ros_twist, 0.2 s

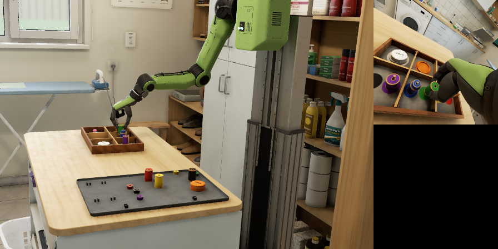R 494 -366 70, 1 -2 -100, 84 -55 2, 19, tips 15 28 124, 24 63 125, 6 61 125, -10 43 56. Base. Camera 1472 1380 574, -59 -77 -24, -80 60 5

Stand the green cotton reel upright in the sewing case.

twist: {linear: {x: 0.004, y: 0.003, z: -0.077}, angular: {x: 0.01, y: 0.02, z: 0.12}}
gripper: {position: 0.004}
thumb: {thumb_x: 0.005, thumb_y: 0.004, thumb_z: -0.002}
index: {index_x: 0.000, index_y: 0.000, index_z: 0.000}
middle: {middle_x: 0.000, middle_y: 0.000, middle_z: 0.000}
ring: {ring_x: 0.000, ring_y: 0.000, ring_z: 0.000}
cmd_vel: {linear: {x: 0.000, y: 0.000}, angular: {z: 0.00}}
